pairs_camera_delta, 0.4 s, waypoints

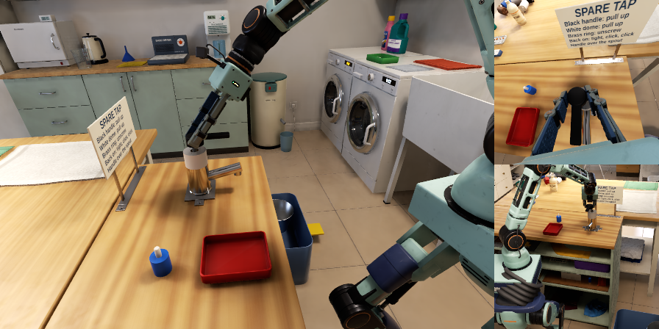R -125 -72 637, -56 80 22, -33 -46 83, 40. Base. Camera 1206, -4 -86 -50

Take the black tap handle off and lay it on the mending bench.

position x=+44 y=+42 z=-61 rotation rx=-0.1 ry=-5.0 rz=-3.3 grip=-10 | base forward=+0 left=+0 turn_left=+0.0
